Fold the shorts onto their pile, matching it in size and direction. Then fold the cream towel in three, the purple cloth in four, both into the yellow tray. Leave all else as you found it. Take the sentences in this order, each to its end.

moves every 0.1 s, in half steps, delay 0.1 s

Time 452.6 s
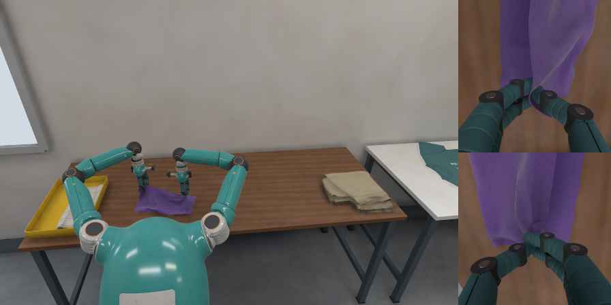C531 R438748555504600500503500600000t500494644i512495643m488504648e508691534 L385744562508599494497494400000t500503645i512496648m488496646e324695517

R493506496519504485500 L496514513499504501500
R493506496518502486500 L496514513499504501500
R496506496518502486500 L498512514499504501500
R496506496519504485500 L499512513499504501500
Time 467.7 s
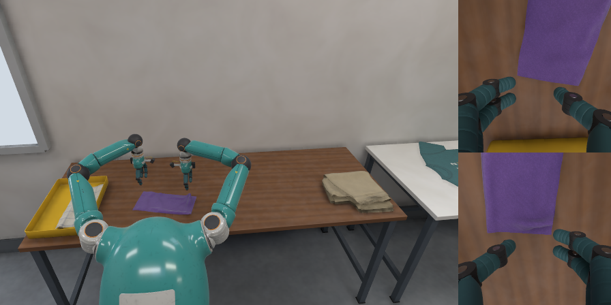C531 R442737560500600500497500600048t500467646i512532647m488532647e511687532 L381737572499600500503500400048t500533645i512468646m488468647e329691519

R489500468500470500500 L511502515501470499500
R489500471500470500500 L512502514500470500500
R487502472499470499500 L516500512499470499500
R486502474499472499500 L517500511499470499500
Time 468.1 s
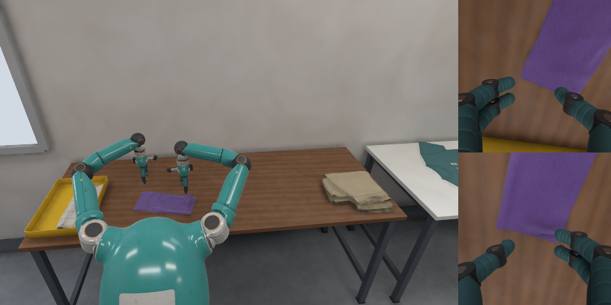C531 R440737553500600500474500597050t500466646i512533647m488533647e511687532 L383737575499600500526500403050t500534645i512467646m488467647e333690521

R483502477500472500500 L516502509500470500500
R482500478500470500500 L517502508501472499500
R484500479500470500500 L517502508501472499500
R482502484500470500500 L516502506500470500500
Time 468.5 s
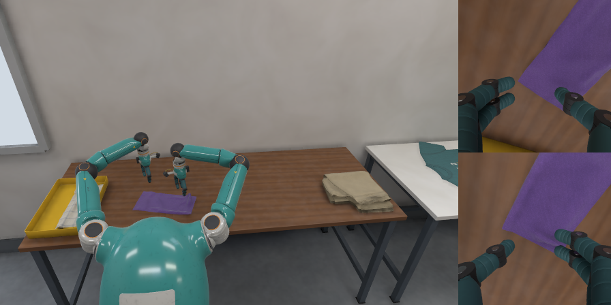C531 R436737548500600500453500588050t500466646i512533647m488533647e509687533 L387737577500600500546500411050t500534645i512467646m488467647e337690522

R481504488500470500500 L519502503500470500500
R480504490500470500500e482498505 L520502505500470500500
R478502491500472500500 L521502503500470500500
R479502494503472500500 L523502502499472501500
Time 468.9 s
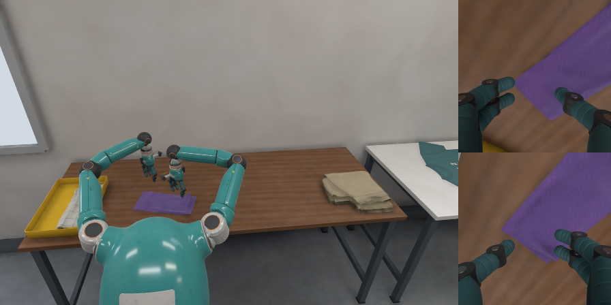C531 R432738545500600500435500576050t500466646i512533647m488533647e506688534 L391738578500600500565500424050t500534645i512467646m488467647e341690524

R473504497504472498500 L525504499497472503500
R469506496504470498500 L531508496494472503500
R463510496507470498500 L532510492494470503500
R460512496507472498500 L536510490494470503500
